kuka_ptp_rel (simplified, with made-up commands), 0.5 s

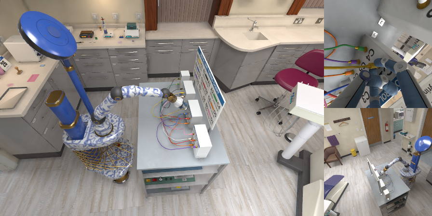R joints 8 32 15 74 -17 30 11, 763 23 1014, 71 1 -70, 70 3 71, 20, tips 0 29 101, 10 -7 142, -11 -7 142. Torso joints 410. Base. Camera 496 -793 1968, 6 65 -75, 100 -7 2

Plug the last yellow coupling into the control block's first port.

PTP_REL {A1 0.00, A2 0.25, A3 0.00, A4 -0.33, A5 0.00, A6 0.08, A7 -0.08}
GRIP(20.1)
SET_thumb({thumb_x 0.0, thumb_y 0.1, thumb_z 0.9})
SET_index({index_x -5.0, index_y 0.3, index_z -5.7})
SET_middle({middle_x 6.1, middle_y -1.2, middle_z -6.1})
